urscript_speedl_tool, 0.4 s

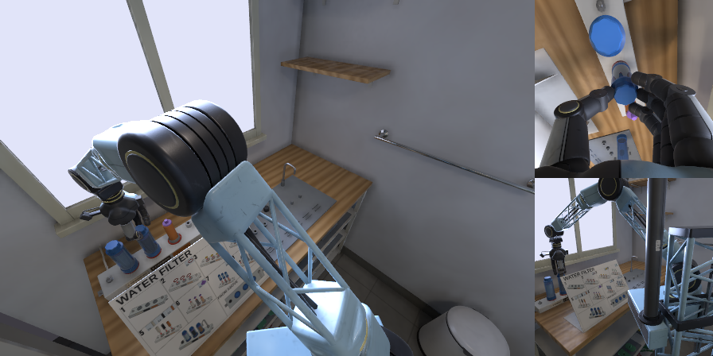R -473 617 447, -4 100 7, -43 -8 90, 34, tips 0 -28 176, 30 20 176, 0 30 179, -30 20 176. Base. Camera 1636, 0 64 77, 100 0 0

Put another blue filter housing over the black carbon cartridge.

speedl(in_tool([0.005, 0.003, 0.000, -0.01, -0.14, 1.63]), a=5)
rq_move(223)
set_thumb([0.000, 0.000, 0.000])
set_index([0.000, 0.000, 0.000])
set_middle([0.000, 0.000, 0.000])
set_ring([0.000, 0.000, 0.000])
set_base([0.000, 0.000, 0.000])
